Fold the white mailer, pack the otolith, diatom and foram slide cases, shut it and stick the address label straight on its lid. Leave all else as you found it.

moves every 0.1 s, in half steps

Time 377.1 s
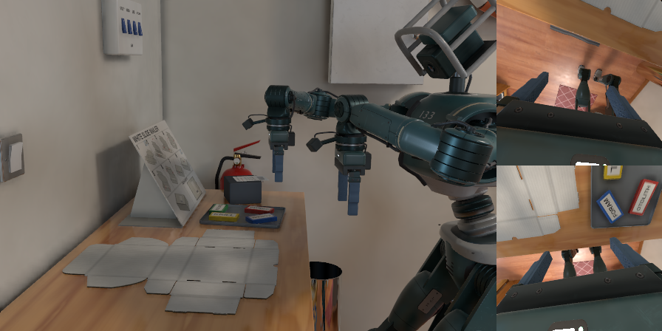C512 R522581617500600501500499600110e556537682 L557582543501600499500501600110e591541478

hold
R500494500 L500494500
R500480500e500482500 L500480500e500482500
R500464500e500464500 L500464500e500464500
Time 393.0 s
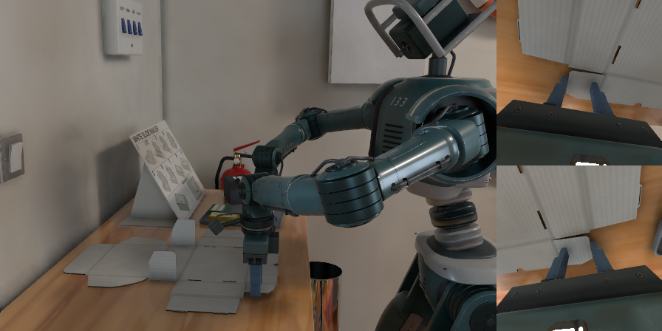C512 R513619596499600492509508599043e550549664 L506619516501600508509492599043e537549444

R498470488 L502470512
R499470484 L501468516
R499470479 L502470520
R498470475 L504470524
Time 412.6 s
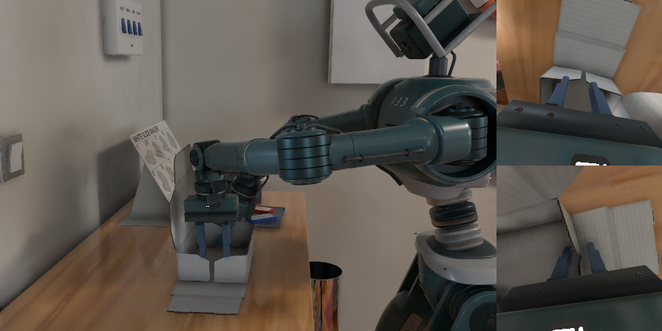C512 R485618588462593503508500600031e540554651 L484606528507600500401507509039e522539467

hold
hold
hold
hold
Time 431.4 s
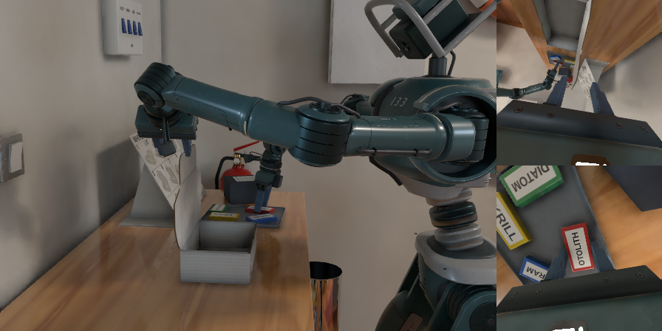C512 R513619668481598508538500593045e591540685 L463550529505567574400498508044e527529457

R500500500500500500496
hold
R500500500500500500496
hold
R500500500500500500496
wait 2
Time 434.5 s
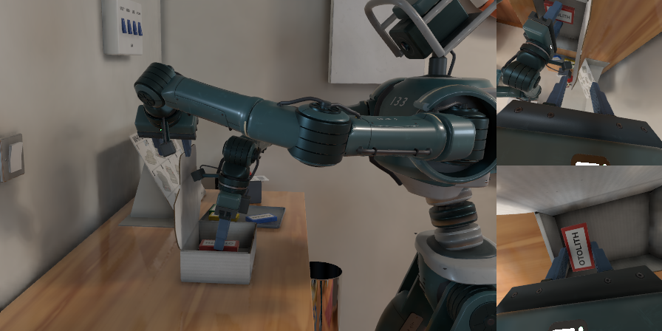C512 R485608544480598502508499600043e525544612 L463550529505567574400498508044e527529457

R498584501
R499560503498500501510
R499532503498500501507
hold
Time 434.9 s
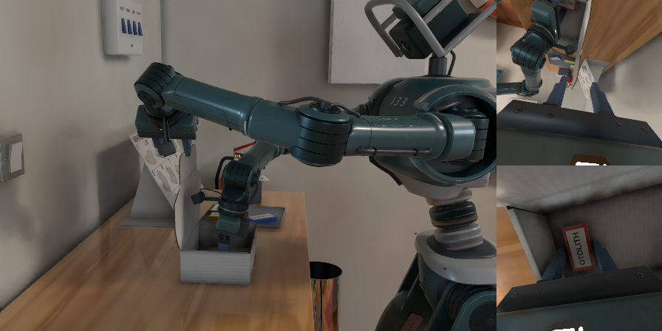C512 R485619544479598501508500600050e526551611 L463550529505567574400498508044e527529457

R501502502
hold
hold
R500460500
R501418502
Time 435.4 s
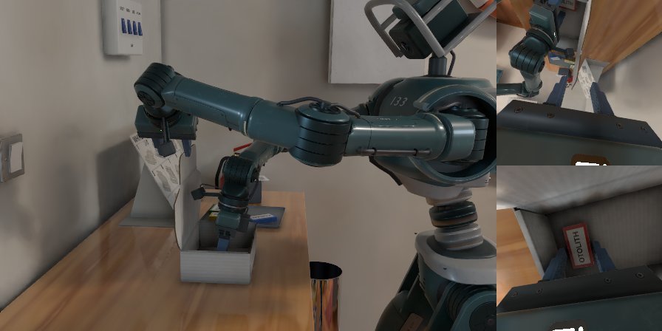C512 R485613544479598501508500600050e526550611 L463550529505567574400498508044e527529457

R504394513
R510394530500500500503
R515414565
R523442596502502499500
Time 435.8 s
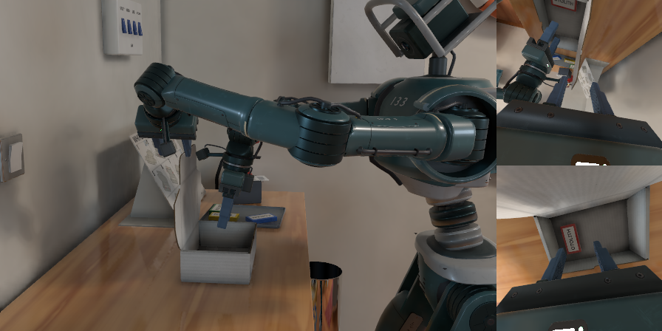C512 R487593554479598501508501600053e525539621 L463550529505567574400498508044e527529457

R529466615502516499500
R531476620500534500500
R526482624499548498500
R520488626499556498500
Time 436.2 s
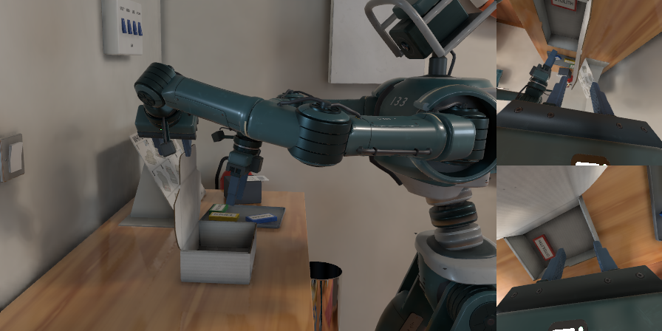C512 R493588580480598507534501594053e532535643 L463550529505567574400498508044e527529457

R510496627501558497500
R502504628502558499500
R496508628500558500500
R493510626500558500500
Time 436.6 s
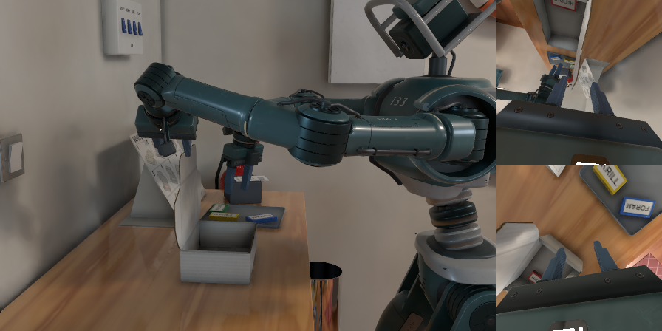C512 R493588607485598514571501571053e543536659 L463550529505567574400498508044e527529457

R486514625501558497500
R479520623501558497500
R474524620500558500500
R469526618501558502500
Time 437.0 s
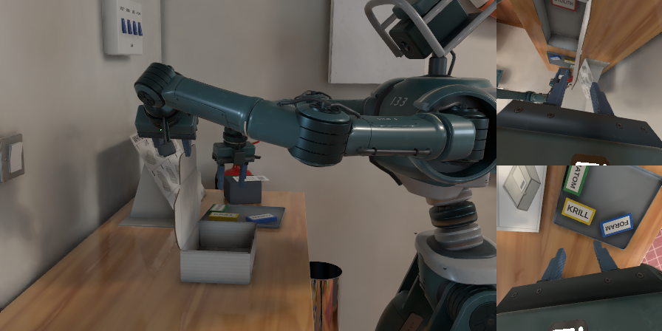C512 R489593633493598519594500535053e552537667 L463550529505567574400498508044e527529457

R469528616500558500500
R469528616500558500500
R470526609500554500500
R472524600502546499500
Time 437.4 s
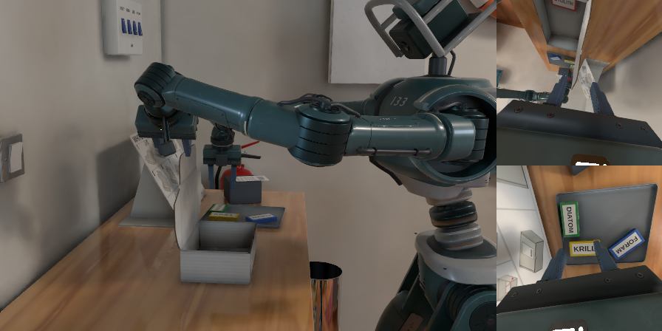C512 R483598655501598520600500498053e553540668 L463550529505567574400498508044e527529457

R476520580503532501500
R483516556501516502500
R490508528501506502500
hold
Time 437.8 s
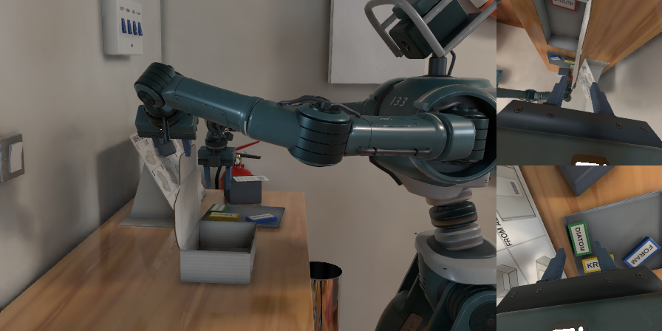C512 R480601668504598520598500481053e551541667 L463550529505567574400498508044e527529457

R498498501
hold
R500506500498500501497
R502542506482500504500
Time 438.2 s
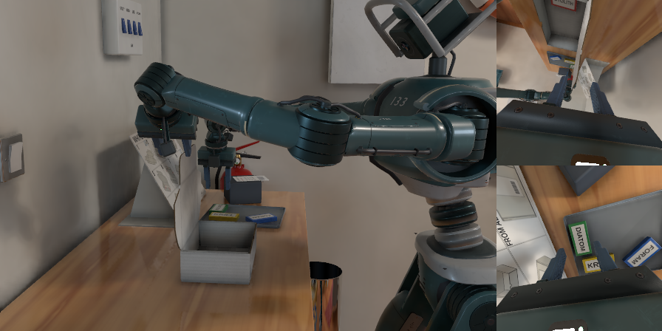C512 R479602668503598519598500482050e551541667 L463550529505567574400498508044e527529457

R504578511470500506500
R504586511476502504500
R501568504490500501496
R499538498
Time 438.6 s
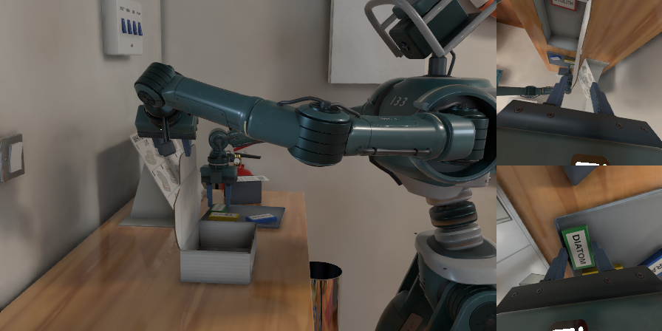C512 R480618670501600505598499481046e553548667 L463550529505567574400498508044e527529457

R499512498501500502496
hold
R501502502500500500496
hold
R500502500500500500496
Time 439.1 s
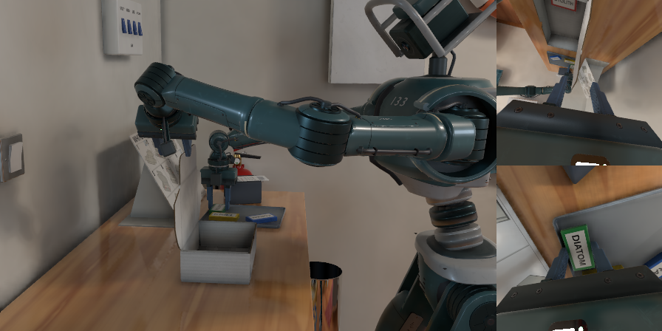C512 R480619670501600505598500481043e553549667 L463550529505567574400498508044e527529457

hold
R500502500500500500505
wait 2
R500464500
R503426495500498500500
R510406467500484500500
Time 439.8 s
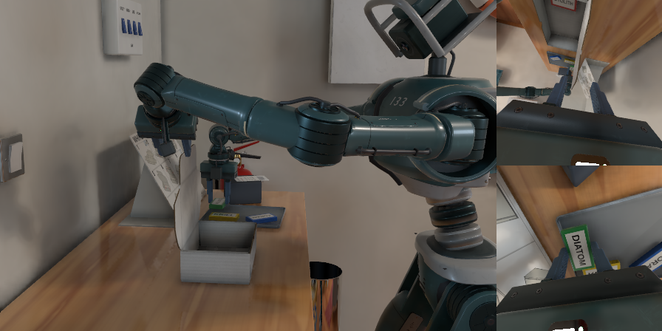C512 R480611669501600505598500482043e554546668 L463550529505567574400498508044e527529457

R521416436502466499500
R529442408502444499500
R534468392500430500500
R537478383499424498500
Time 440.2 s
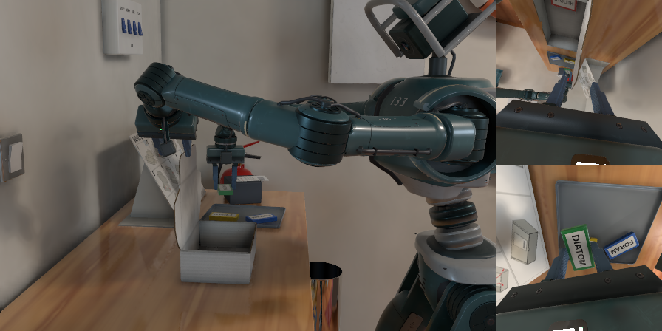C512 R485599655499600506599500512043e558541672 L463550529505567574400498508044e527529457

R537480381499424498500
R534480379500422500500e484488490
R532482380500422500500
R530486379499422498500
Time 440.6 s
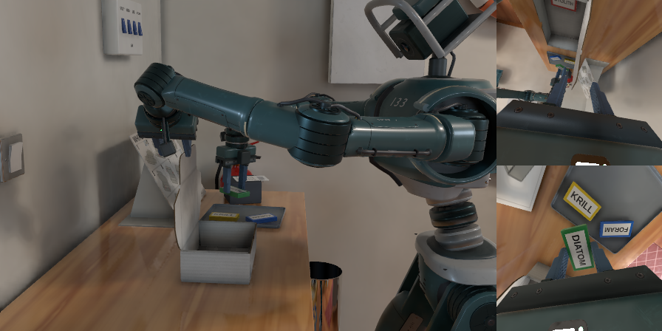C512 R492594629496600505577500564043e555539670 L463550529505567574400498508044e527529457

R523492377499424498500
R512496376500424500500
R501500375500428500500
R487502376500446500500
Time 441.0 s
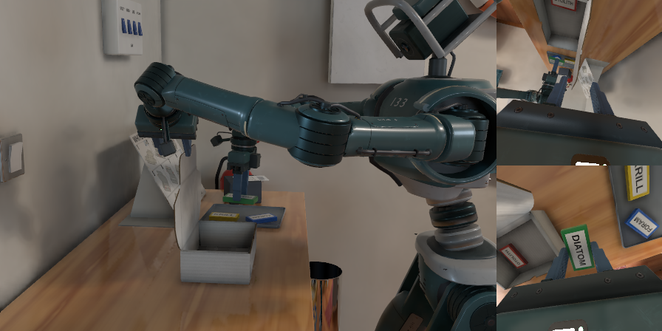C512 R496593603495600502530499595043e543540659 L463550529505567574400498508044e527529457

R473502374498466501500
R467502374498484501500
R465506375
R469530386
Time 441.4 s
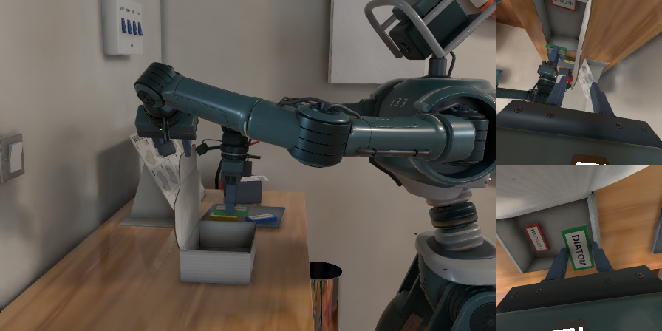C512 R490594573495600501508500600043e530541637 L463550529505567574400498508044e527529457

R473560406
R482588445
R491602480
R497590499
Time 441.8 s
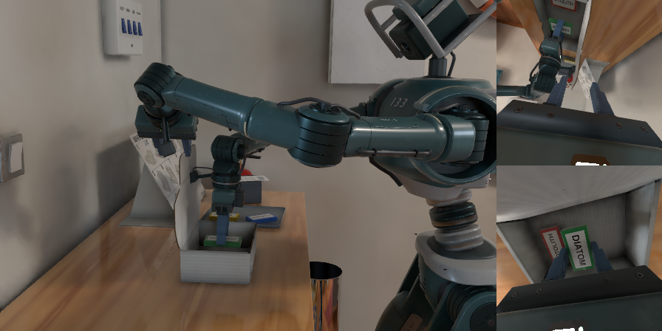C512 R486610559495600501508500600043e527549623 L463550529505567574400498508044e527529457

R499564503500500500510
R499534503500500500507
hold
hold
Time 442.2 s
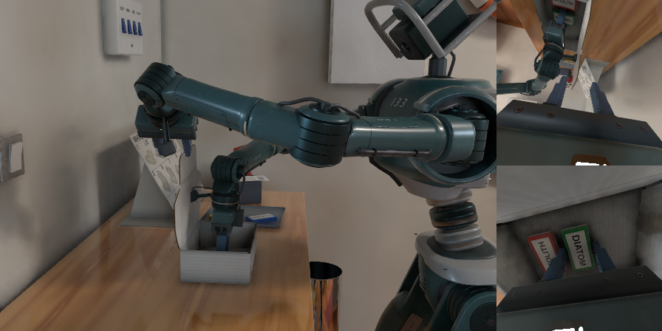C512 R486619559495600501508500600050e527553622 L463550529505567574400498508044e527529457

hold
hold
hold
R500460500
R503420501500500500503
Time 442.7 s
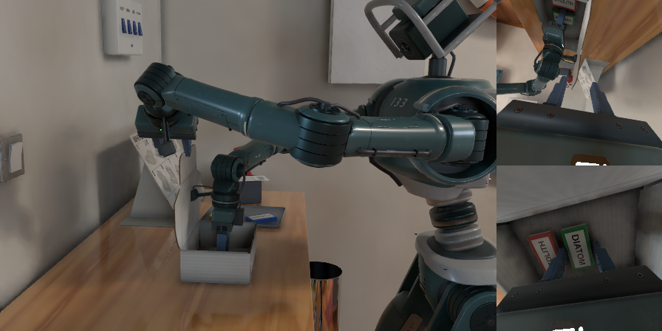C512 R486616559495600501508500600050e527551622 L463550529505567574400498508044e527529457

R508394512
R517396526500504500500
R525422544501528502500
R535456560501556502500
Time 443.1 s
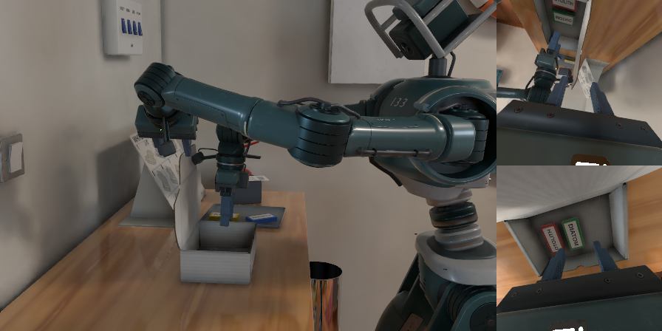C512 R489596564493600501516500599053e527542630 L463550529505567574400498508044e527529457

R541482568501570502500
R542492570503572501500
R539494574503572501500
R536496577503572503500
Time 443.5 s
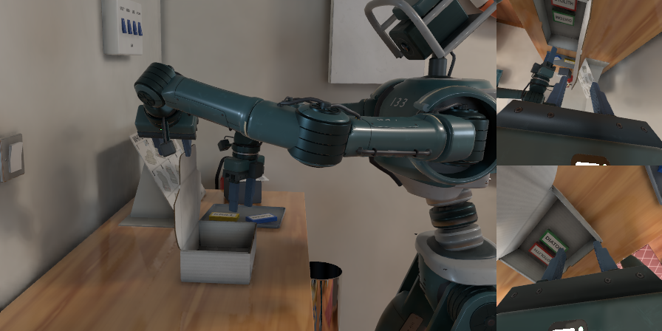C512 R497593578493600505558500581053e533541644 L463550529505567574400498508044e527529457

R533496580503572503500
R528496579504572501500
R524498580504572499500
R521500582504570499500
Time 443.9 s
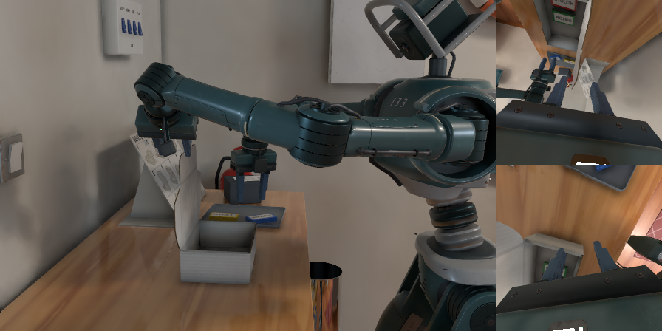C512 R504592597496599511594500534053e541541657 L463550529505567574400498508044e527529457

R519504582504570501500
R516510581504572501500
R514514582504572499500
R512518582506572498500
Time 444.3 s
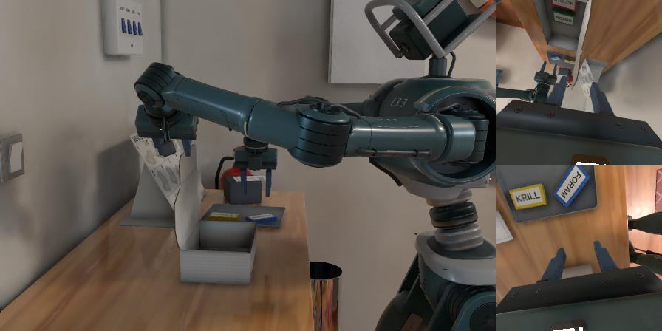C512 R508594615503599515598500481053e551541666 L463550529505567574400498508044e527529457

R512520580506570498500
R513522578503572497500
R513522578503572497500
R512520576503568497500
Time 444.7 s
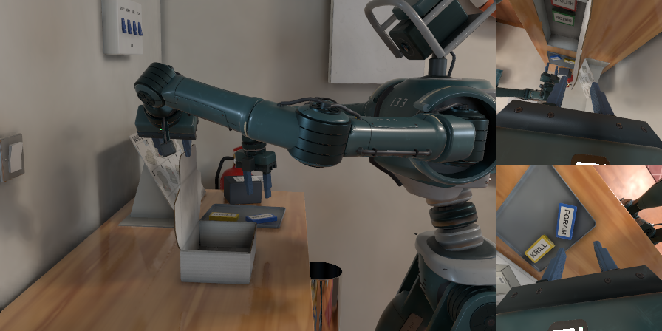C512 R510597630511598514579500439053e560543673 L463550529505567574400498508044e527529457

R509518566503560497500e534494520
R507514554501550497500
R504508530502528499500
R501504510502510499500
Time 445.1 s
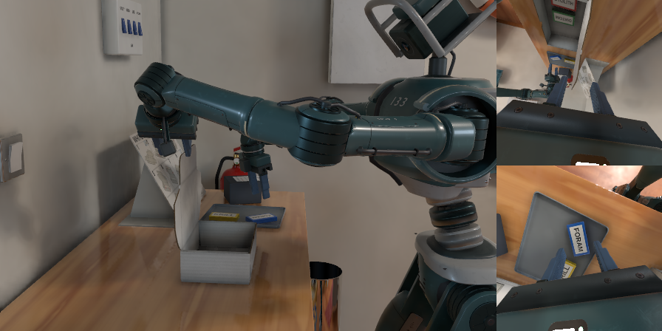C512 R512601643518598510547500412053e566542676 L463550529505567574400498508044e527529457

R500500500
hold
R500504500
R504528505500502500500
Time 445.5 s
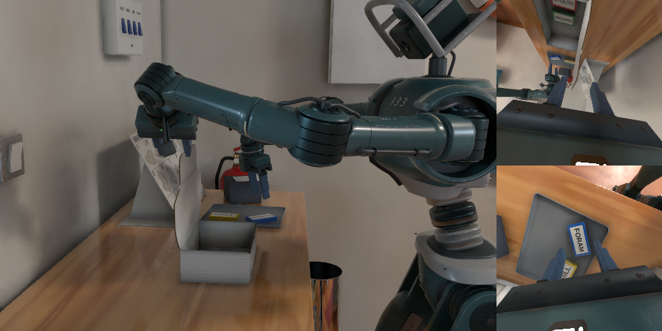C512 R512601643519598510546500411053e566542676 L463550529505567574400498508044e527529457

R505554509500504500500
R505566509500504500500
R502566506
R501554502498502501500
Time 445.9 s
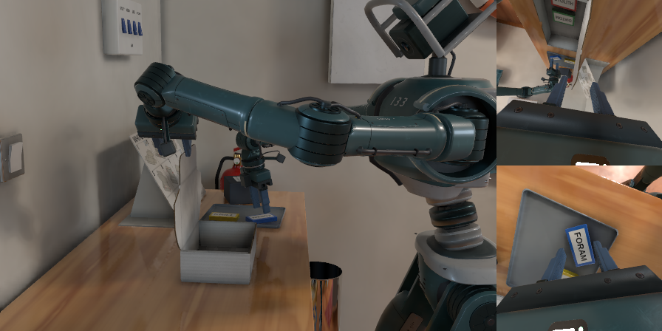C512 R513614645519598510544500410053e566546676 L463550529505567574400498508044e527529457

R500540500
R500522500
hold
hold
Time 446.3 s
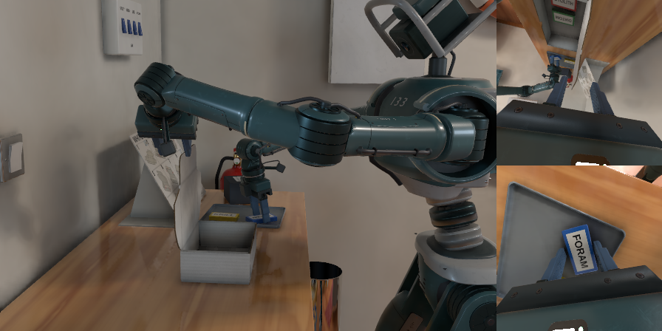C512 R513620645519598509543500410053e566548676 L463550529505567574400498508044e527529457

R500498500500500500496
hold
R500500500500500500496
R500500500500500500496
